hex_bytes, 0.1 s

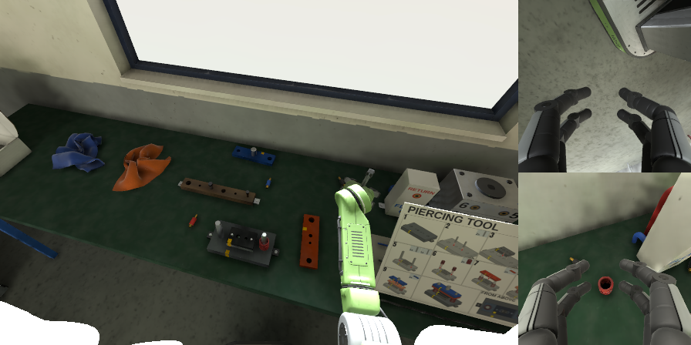R 359 698 502, 45 64 62, 80 0 -59, 43, tips 19 -29 147, 18 30 147, -18 30 147, -18 -29 147. L -365 1069 -131, 0 95 -31, 78 -20 -60, 39, tips 18 28 147, 18 -28 146, -18 -28 146, -18 28 147. Base. Head 0 50. Camera 1643, 0 77 64, 100 0 0

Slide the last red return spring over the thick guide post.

7E88038107F87FD7FBA88800800800800800800800800800800800800800800800800800800AEF800800800800800800800800800800800800800800800800800
